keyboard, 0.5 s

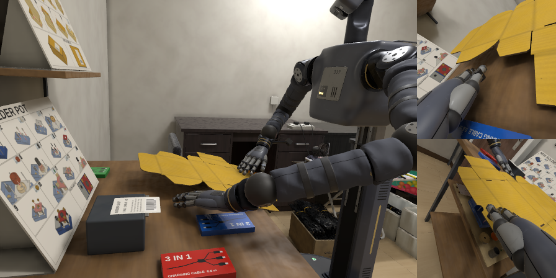R 222 396 1073, -11 98 -18, -53 -22 -82, 30, tips 55 104 74, 27 143 97, 4 155 101, -18 145 97, -40 120 89. L 13 381 658, -24 95 20, 74 31 -60, 29, tips 55 -104 74, 26 -143 97, 4 -153 102, -17 -145 97, -39 -121 88. Base. Camera 1133, 1 22 98, 100 -5 0

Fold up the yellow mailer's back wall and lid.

R> x1 middle 0 1 -1 L> a38 f11 w66 i3 e2 j3
